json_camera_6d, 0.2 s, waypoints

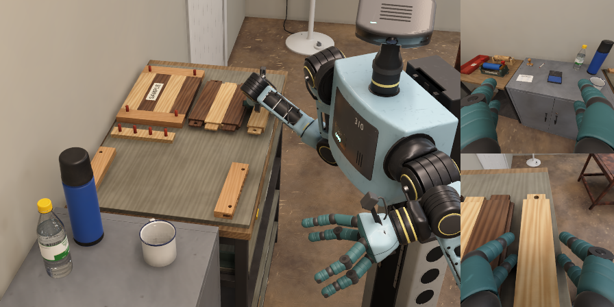R 110 -169 2176, 17 13 98, 97 13 -19, 62, tips 19 -40 131, 19 39 131, -19 38 131, -19 -38 131. L 151 173 1120, -92 35 17, -7 -57 82, 112, tips 19 66 131, 19 -66 131, -19 -66 131, -19 66 131. Base. Camera 1222, -1 -80 -60
{"right": {"position": [0.110, -0.169, 2.176], "rotation": [0.147, -0.983, 0.107, 0.974, 0.126, -0.186], "gripper": 0.062, "thumb": [0.019, -0.040, 0.131], "index": [0.019, 0.039, 0.131], "middle": [-0.019, 0.038, 0.131], "ring": [-0.019, -0.038, 0.131]}, "left": {"position": [0.151, 0.173, 1.120], "rotation": [-0.386, -0.741, -0.549, -0.066, -0.571, 0.818], "gripper": 0.112, "thumb": [0.019, 0.066, 0.131], "index": [0.019, -0.066, 0.131], "middle": [-0.019, -0.066, 0.131], "ring": [-0.019, 0.066, 0.131]}, "base": [0.000, 0.000, 0.000]}

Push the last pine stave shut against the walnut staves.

{"right": {"position": [0.112, -0.171, 2.174], "rotation": [0.218, -0.971, 0.093, 0.971, 0.206, -0.124], "gripper": 0.062, "thumb": [0.019, -0.040, 0.131], "index": [0.019, 0.039, 0.131], "middle": [-0.019, 0.038, 0.131], "ring": [-0.019, -0.039, 0.131]}, "left": {"position": [0.151, 0.174, 1.120], "rotation": [-0.386, -0.742, -0.549, -0.066, -0.571, 0.818], "gripper": 0.112, "thumb": [0.019, 0.066, 0.131], "index": [0.019, -0.066, 0.131], "middle": [-0.019, -0.066, 0.131], "ring": [-0.019, 0.066, 0.131]}, "base": [0.000, 0.000, 0.000]}
